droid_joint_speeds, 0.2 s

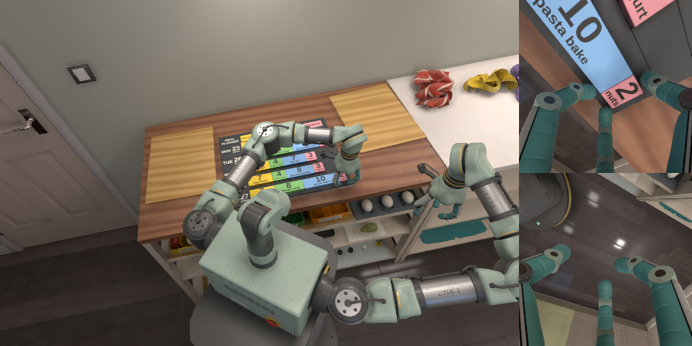R joints 116 62 -91 105 -124 137 -130, 428 -357 165, 0 0 -100, 56 -83 0, 48, tips 0 -54 147, 18 11 147, -19 10 147. L joints 95 2 -89 76 -124 114 72, 518 -54 33, 0 2 -100, 81 59 1, 49, tips 0 54 147, 18 -11 147, -18 -11 147. Torso joints 262. Base. Camera -220 -212 1041, 50 36 -79, 48 -87 -10

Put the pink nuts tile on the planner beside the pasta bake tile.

[0.00, 0.00, 0.00, 0.00, 0.00, 0.00, 0.00, 0.66, 0.000, 0.000, 0.000, 0.000, 0.000, 0.000, 0.000, 0.000, 0.000, 0.10, 0.00, 0.02, -0.01, 0.06, 0.07, -0.04, 0.66, 0.000, 0.000, 0.000, 0.000, 0.000, 0.000, 0.000, 0.000, 0.000, 0.000, 0.000, 0.000, 0.00]
